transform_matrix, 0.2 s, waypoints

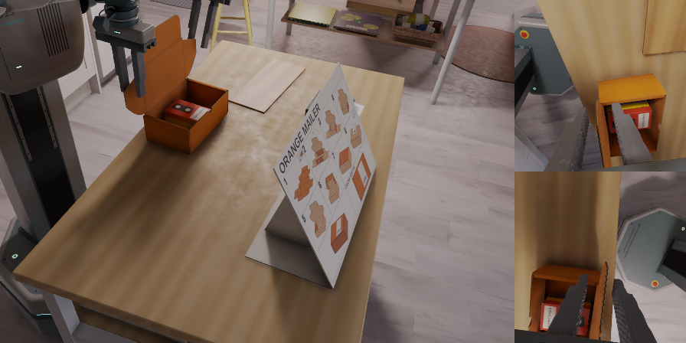R 377 77 177, 0 0 -100, -97 -25 0, 34. L 301 374 168, 10 -42 -90, 97 25 -1, 34. Base. Camera 1172 -490 768, -44 60 -67, 78 63 6
right matrix: 0.249 -0.969 0.000 0.377 -0.969 -0.249 -0.002 0.077 0.002 0.001 -1.000 0.177; gripper: 0.034
left matrix: -0.224 0.969 0.102 0.301 0.872 0.246 -0.424 0.374 -0.436 -0.006 -0.900 0.168; gripper: 0.034
base: 0.000 0.000 0.000

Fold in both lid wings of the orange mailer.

right matrix: 0.249 -0.968 0.000 0.376 -0.968 -0.249 -0.001 0.077 0.001 0.000 -1.000 0.172
left matrix: -0.221 0.969 0.112 0.300 0.871 0.247 -0.424 0.371 -0.439 0.004 -0.898 0.163
